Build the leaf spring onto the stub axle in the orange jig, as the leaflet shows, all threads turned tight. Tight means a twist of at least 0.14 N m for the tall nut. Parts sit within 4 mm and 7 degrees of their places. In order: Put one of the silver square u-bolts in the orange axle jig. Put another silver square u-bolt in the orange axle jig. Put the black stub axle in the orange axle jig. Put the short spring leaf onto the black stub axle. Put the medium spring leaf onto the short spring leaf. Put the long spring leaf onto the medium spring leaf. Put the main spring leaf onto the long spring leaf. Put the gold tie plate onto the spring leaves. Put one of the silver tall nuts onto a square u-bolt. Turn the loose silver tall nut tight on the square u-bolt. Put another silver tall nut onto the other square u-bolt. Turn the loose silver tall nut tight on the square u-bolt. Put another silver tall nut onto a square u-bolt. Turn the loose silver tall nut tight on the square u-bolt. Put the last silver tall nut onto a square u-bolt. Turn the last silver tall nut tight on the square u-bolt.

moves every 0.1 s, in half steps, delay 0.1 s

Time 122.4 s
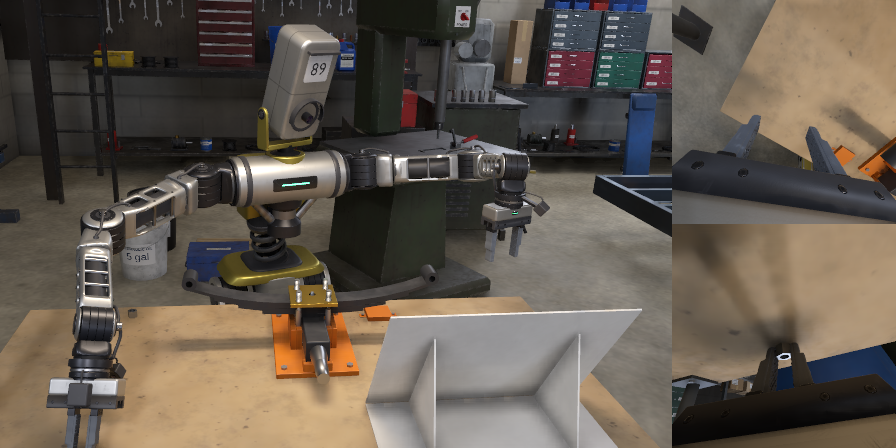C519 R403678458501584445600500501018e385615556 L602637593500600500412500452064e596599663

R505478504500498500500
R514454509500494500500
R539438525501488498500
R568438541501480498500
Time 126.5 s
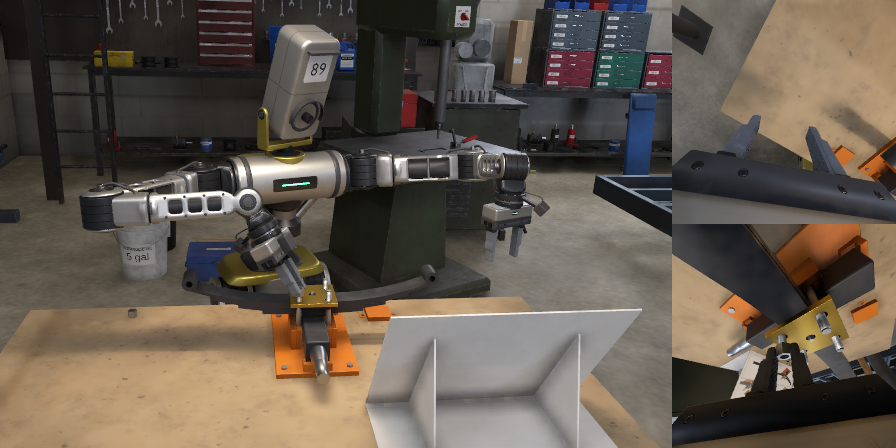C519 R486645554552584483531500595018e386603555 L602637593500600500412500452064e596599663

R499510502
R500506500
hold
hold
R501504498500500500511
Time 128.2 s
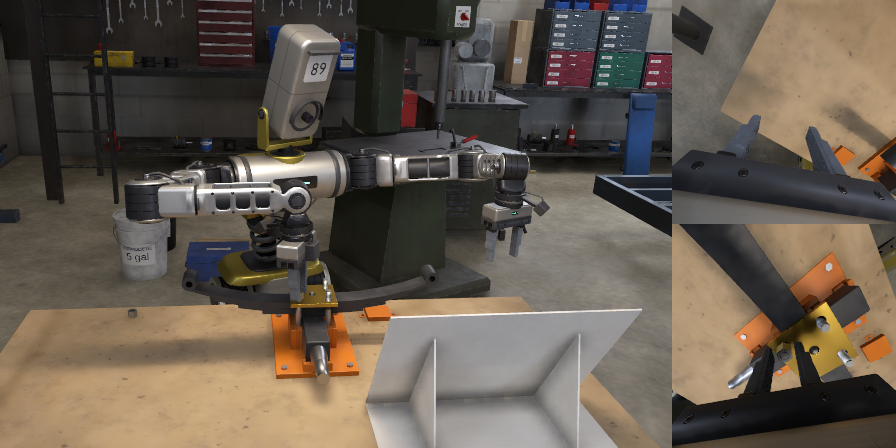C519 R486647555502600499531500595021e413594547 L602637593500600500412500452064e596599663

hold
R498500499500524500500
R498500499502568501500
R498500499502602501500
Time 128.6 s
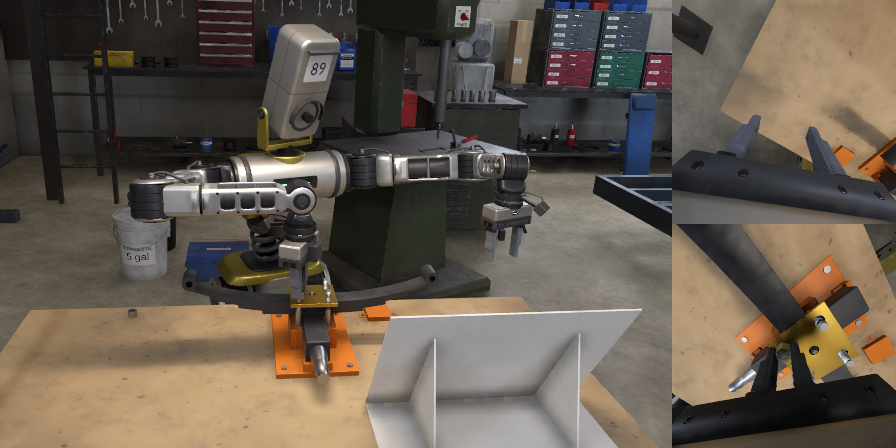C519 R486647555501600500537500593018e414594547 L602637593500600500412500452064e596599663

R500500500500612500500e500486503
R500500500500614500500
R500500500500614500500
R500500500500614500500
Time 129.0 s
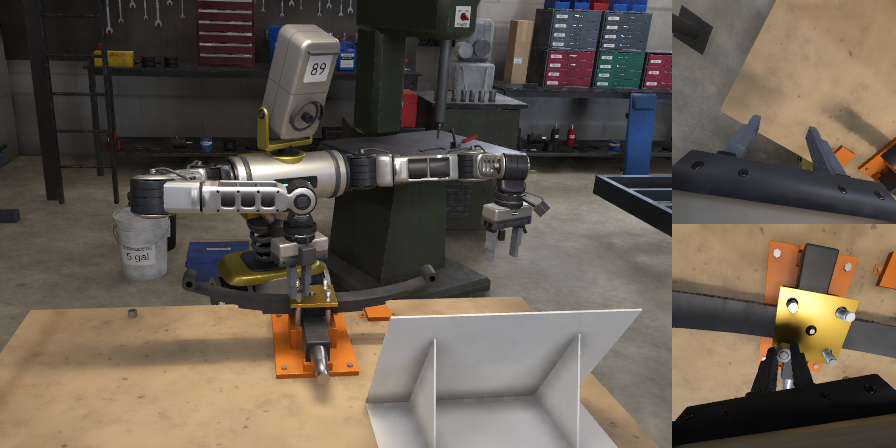C519 R486647555500600500591500540018e414592547 L602637593500600500412500452064e596599663

R500500500498614499500e499484504
R500500500498614499500
R500500500498612499500
R501500498498612499500
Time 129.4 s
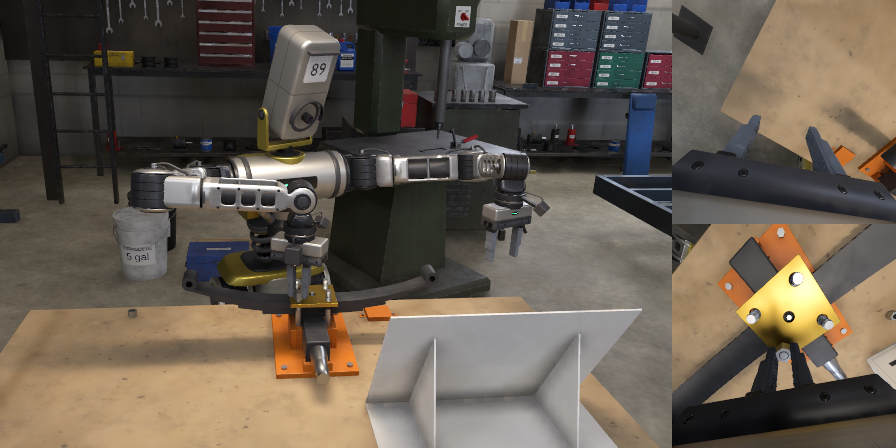C519 R486647555499600500591501459018e414589548 L602637593500600500412500452064e596600663

R501500498498614499500e499482504
R501500498498614499500
R501500498498614499500
R501500498498614499500
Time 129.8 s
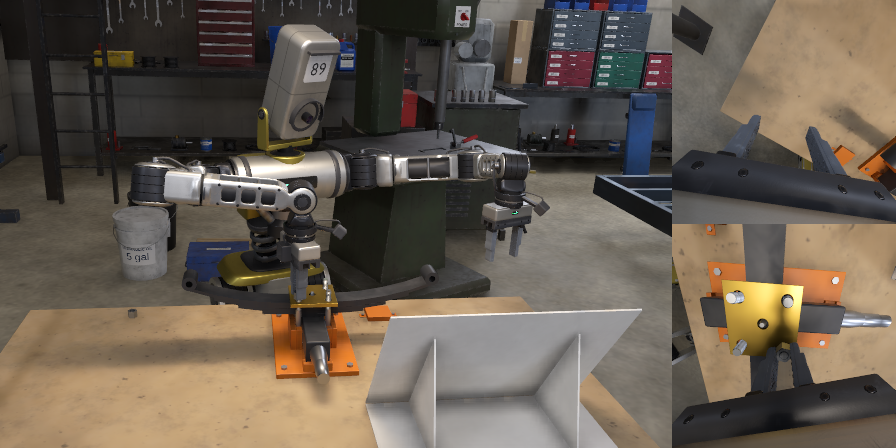C519 R486648555499600500532501405018e415586549 L602637593500600500412500452064e596599663

R501500498498614499500e498482506
R501500498498614499500
R500500497497614500500
R500500497497614500500
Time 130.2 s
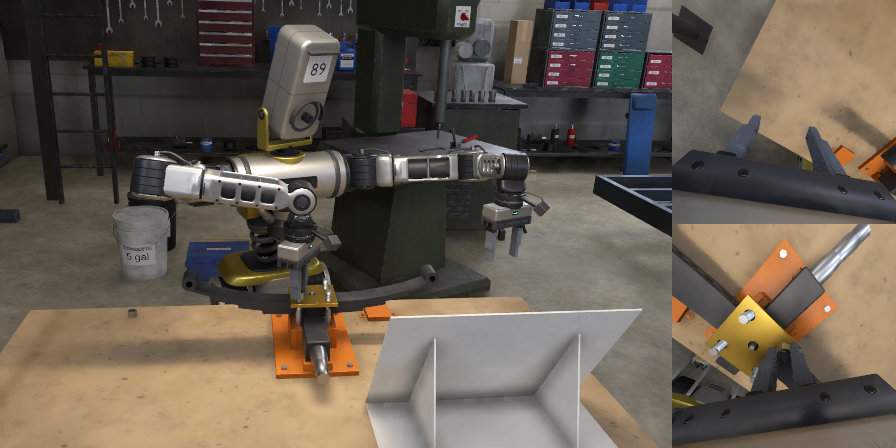C519 R486648555500600501451501413018e415583550 L602637593500600500412500452064e596600663

R500500497497614500500e502478507
R500500497497614500500
R500500497497612500500
R498500499497612500500
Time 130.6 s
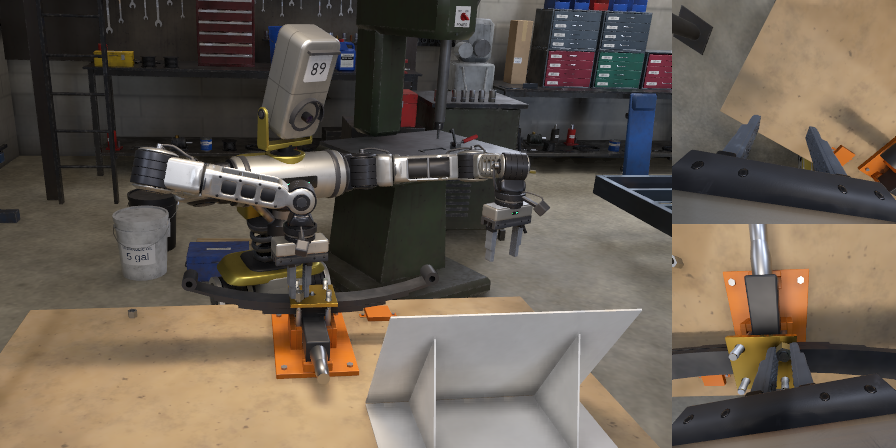C519 R486648555500600501403500478018e415580551 L602637593500600500412500452064e597599663

R498500499497614500500e504476511
R500500497499614502500
R500500497499614502500
R498500499499590502500
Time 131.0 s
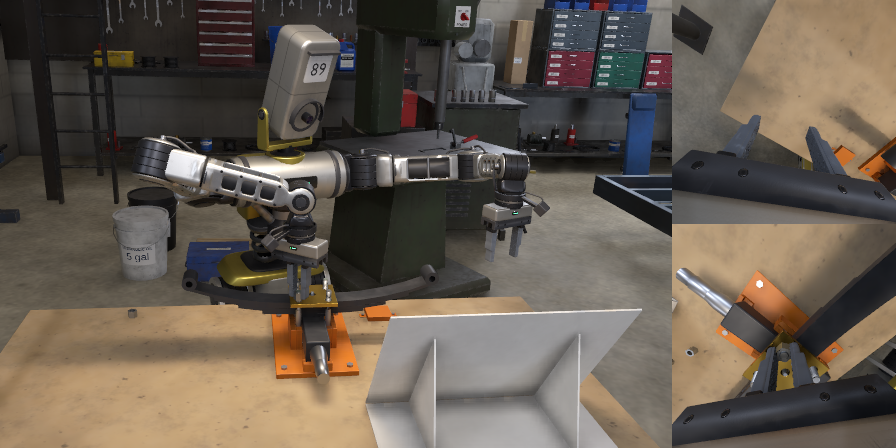C519 R486648555500600501418500557018e416576553 L602637593500600500412500452064e596600663

R498500499497544500500
R498500499497512500500
hold
hold
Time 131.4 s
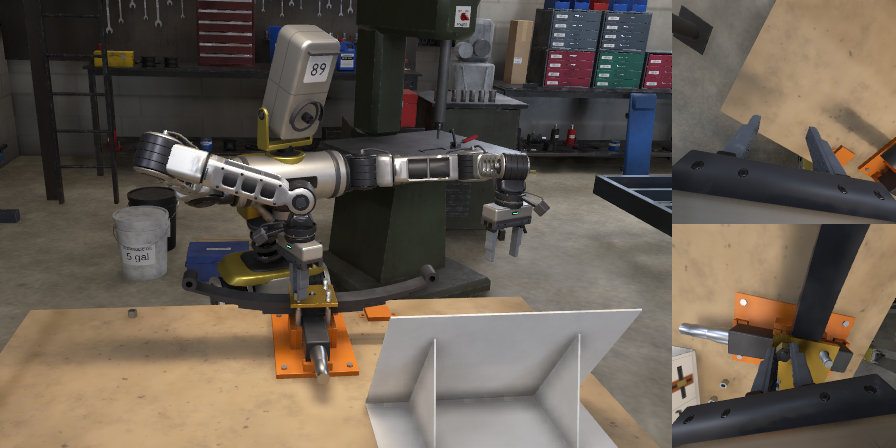C519 R486648555500600500447500585018e416574554 L602637593500600500412500452064e596600663

R500500497500500500511
hold
hold
hold
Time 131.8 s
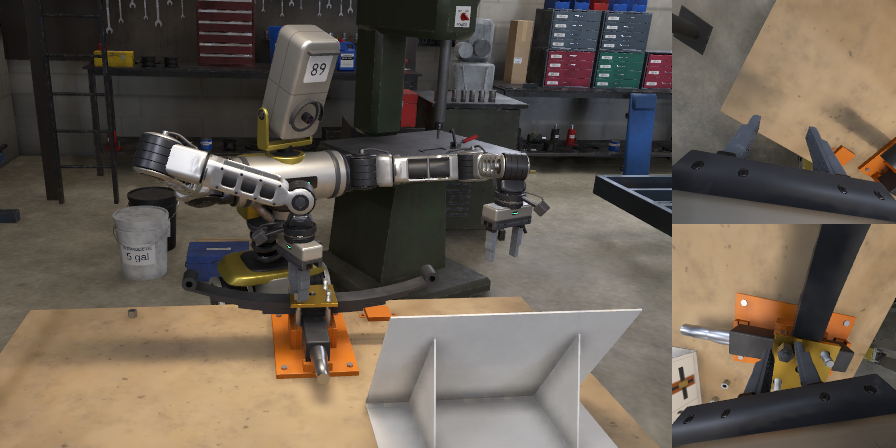C519 R486648554501600500447500585029e416574554 L602637593500600500412500452064e596600663

R499500502499472502500
R499500502500426500500e498508496
R500500500500394500500
R500500500500382500500
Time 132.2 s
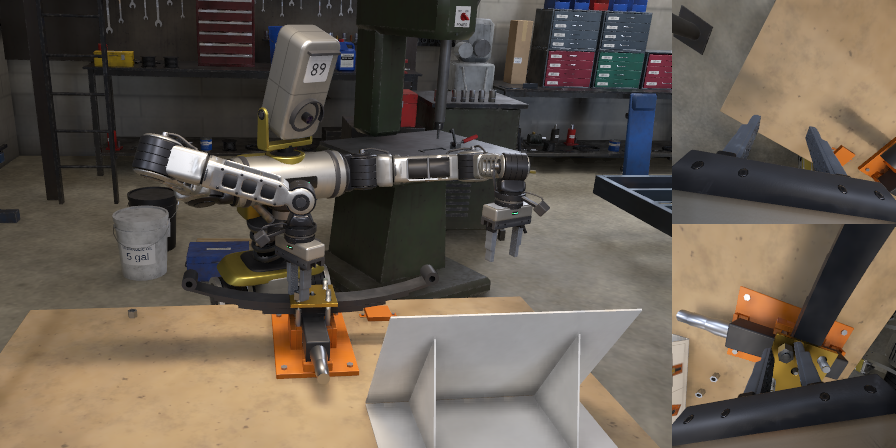C519 R486648555500600500428500570029e416575553 L602637593500600500412500452064e596599663

R500502500500380500500
R500500500500382500500
R500500500500382500500e498518493
R500500500500380500500
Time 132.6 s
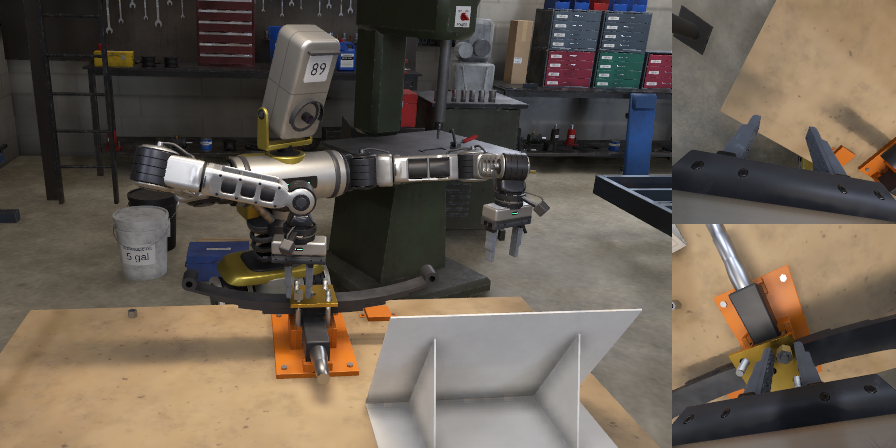C519 R486648555500600500400500491029e415580551 L602637593500600500412500452064e596599663

R500500500500380500500
R500500500500382500500e498514496
R500500500500382500500
R500500500500380500500
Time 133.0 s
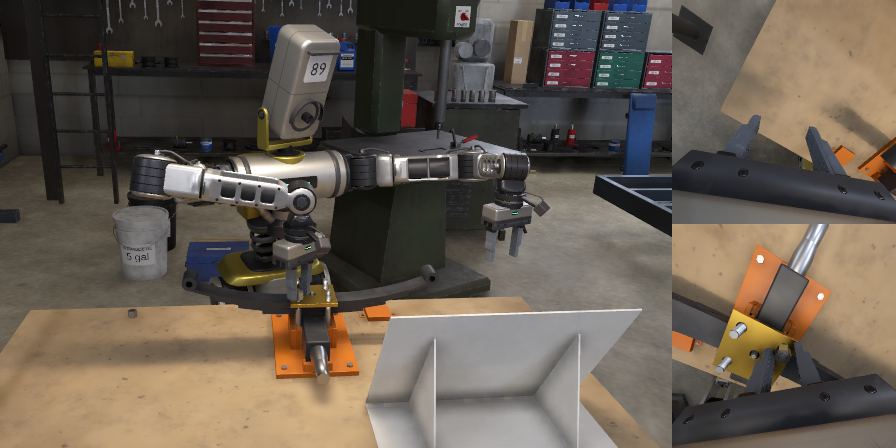C519 R486648555500600500443500418029e415583550 L602637593500600500412500452064e596599663

R500500500500380500500
R500500500500382500500e498512496
R500500500500382500500
R500500500500380500500
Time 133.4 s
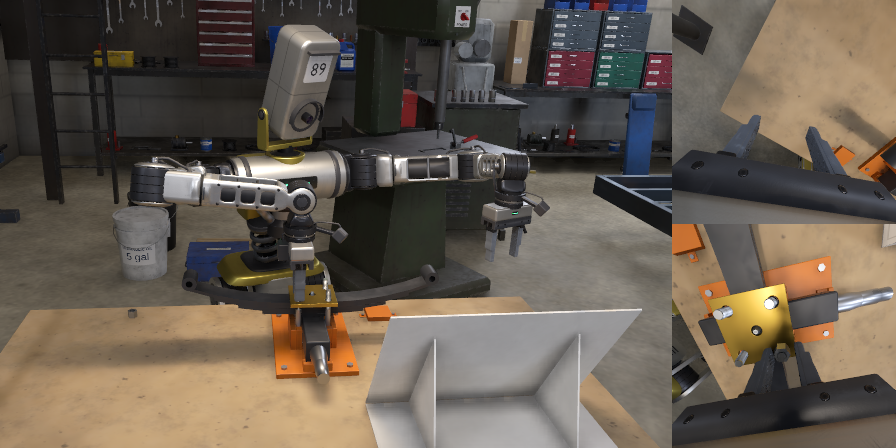C519 R486648555500600500526500404029e414587549 L602637593500600500412500452064e596599663

R500502500500380500500e500512497
R500500500500382500500
R500500500500382500500
R500500500500380500500
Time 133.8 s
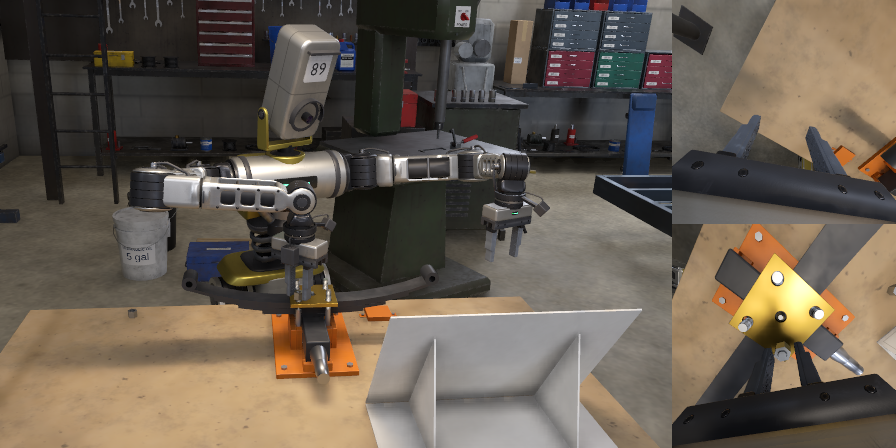C519 R486648555500600500591500458029e414589548 L602637593500600500412500452064e596599663

R500500500500380500500e501508498
R500500500500382500500
R500500500500382500500
R500502500499380502500
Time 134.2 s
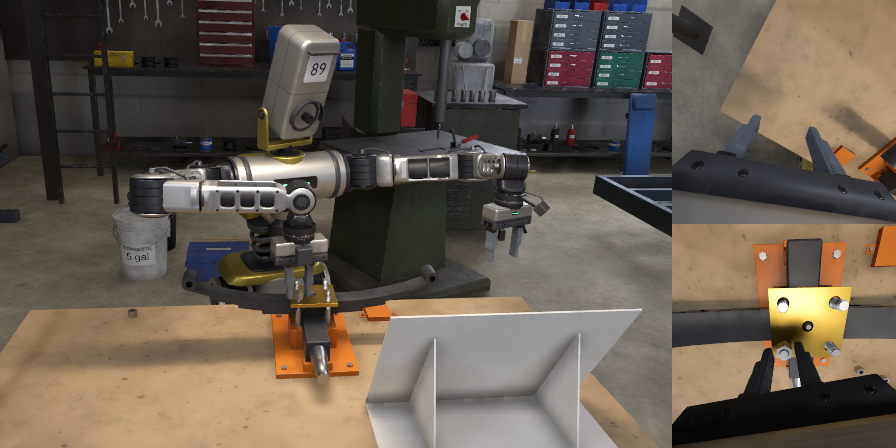C519 R486648555501600500590500543029e414592547 L602637593500600500412500452064e596599663

R500500500499406502471
R500500500500454500500
R501500498500488500500
R500500500
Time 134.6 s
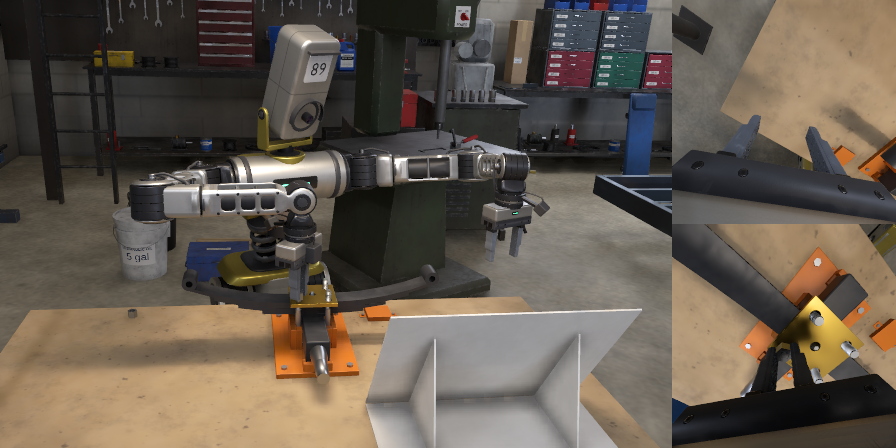C519 R486648555500600500547500588018e414594547 L602637593500600500412500452064e596599663

R500500500500526500500e499490502
R500500500500570500500
R500500500500604500500
R500500500500614500500
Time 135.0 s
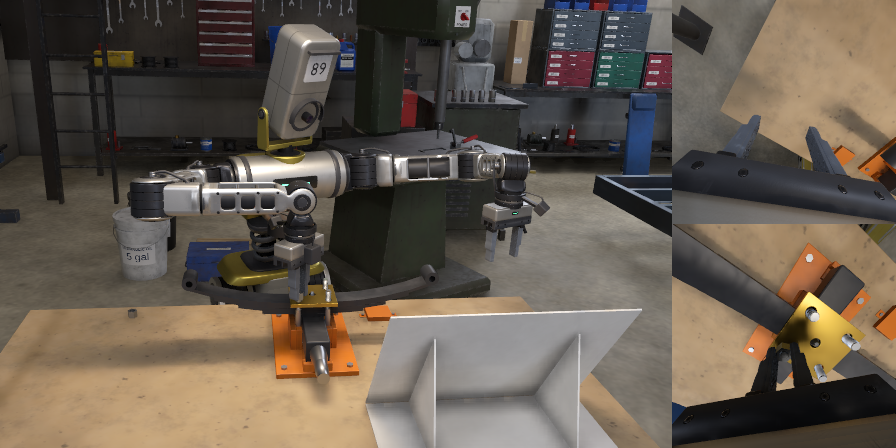C519 R486648555500600500565500576018e414593547 L602637593500600500412500452064e596599663

R500500500500616500500e497486503
R500500500498616499500
R500500500498616499500
R501500498498614499500
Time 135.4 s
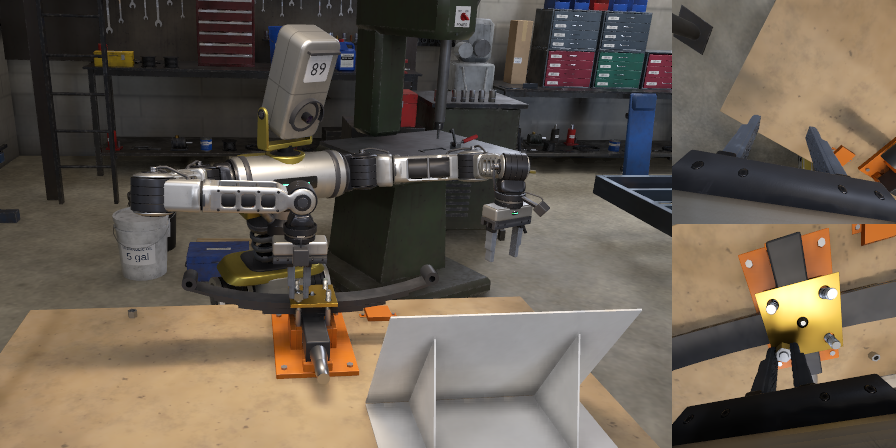C519 R486648555500600500600500501018e414591548 L602637593500600500412500452064e596599663

R501500498500614500500e497486503
R501500498500616500500
R500500500498616499500
R500500500498616499500e499484504
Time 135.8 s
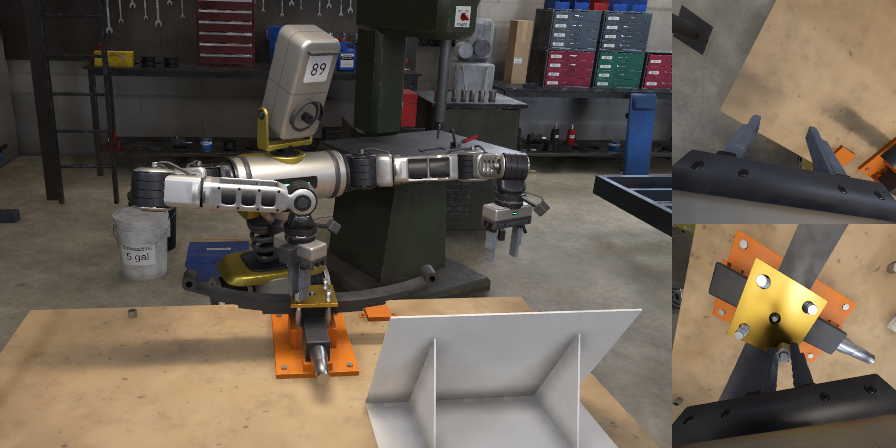C519 R486648555499600501568501426018e415588548 L602637593500600500412500452064e596599663

R500500497498616499500
R500500497500616500500
R500500497498616499500e501482506
R501500498497616500500
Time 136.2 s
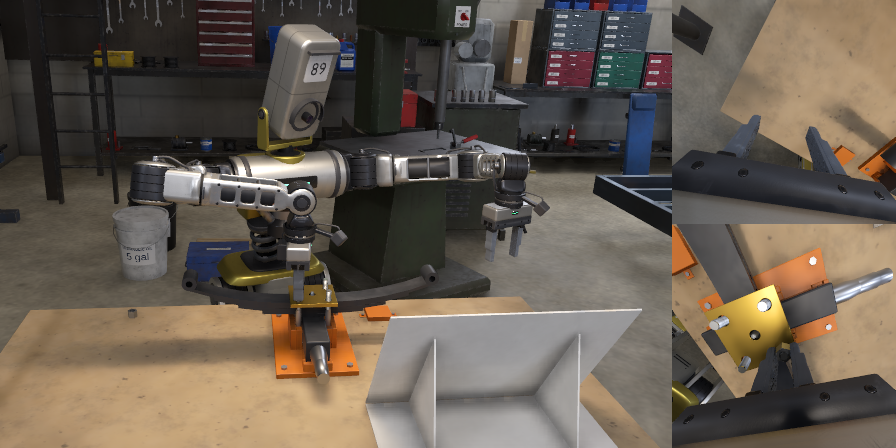C519 R486648555500600501490501401018e414586549 L602637593500600500412500452064e596599663

R500500500497616500500
R498500499499616502500
R500500497500614500500e504478508
R501500498500614500500
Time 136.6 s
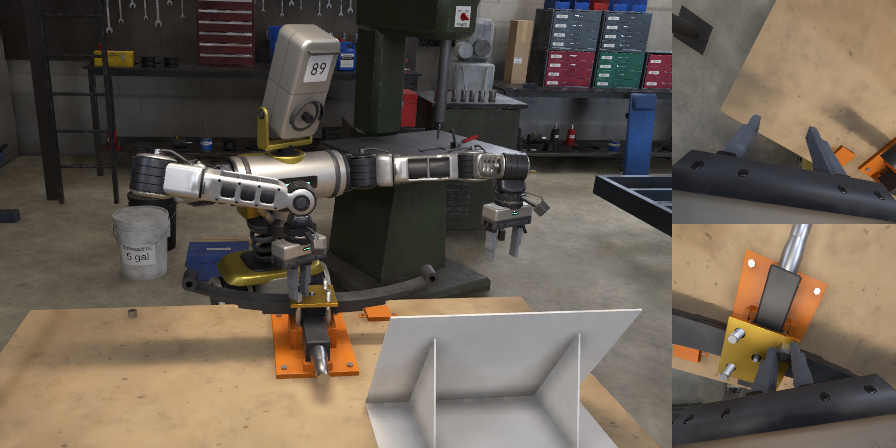C519 R486648555500600500418500442018e415582550 L602637593500600500412500452064e597599663

R500500500497616500500
R498500499497616500500
R500500497500616500500
R500500497500616500500e507476511
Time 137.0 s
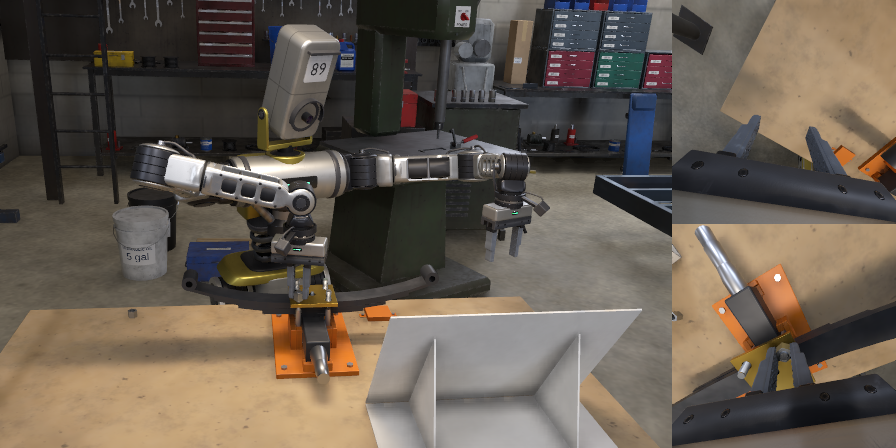C519 R486648555500600500403500522018e415578552 L602637593500600500412500452064e596599663

R500500500499616502500
R500500500499616502500
R498500499499590502500
R498500499498546499500
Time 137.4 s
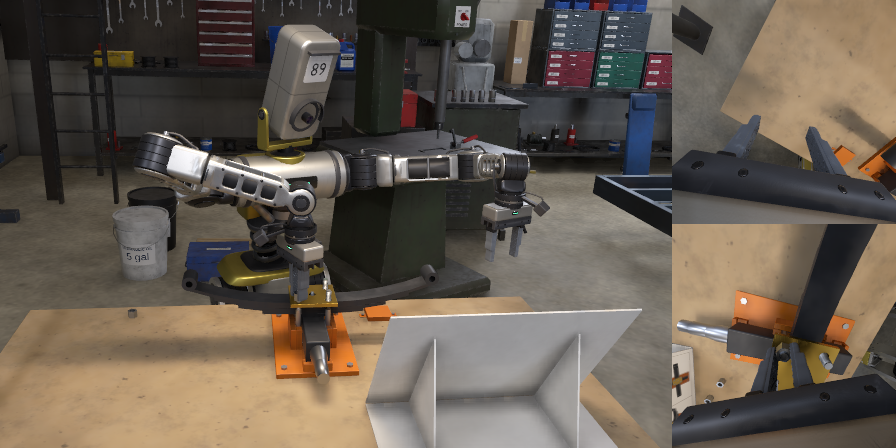C519 R486648555500600500452500588018e417573554 L602637593500600500412500452064e596600663

hold
hold
hold
R500500497499500502511
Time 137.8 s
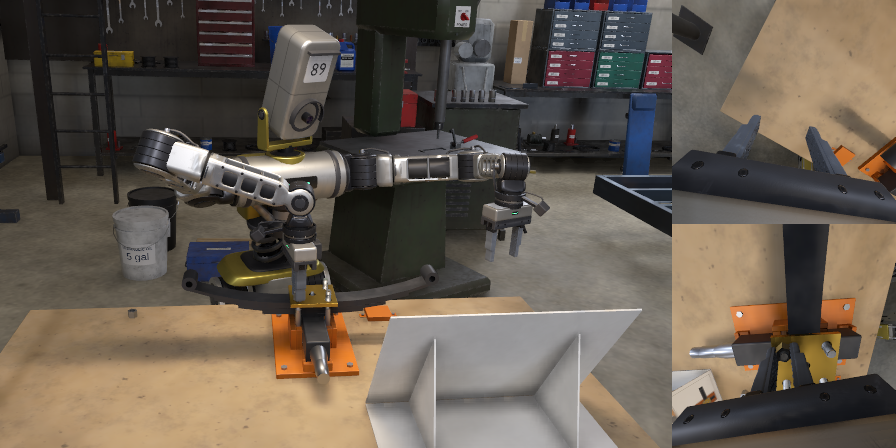C519 R486648555501600500471500596018e416572554 L602637593500600500412500452064e596599663

hold
hold
R500500500500498500500
R500500503500472500500
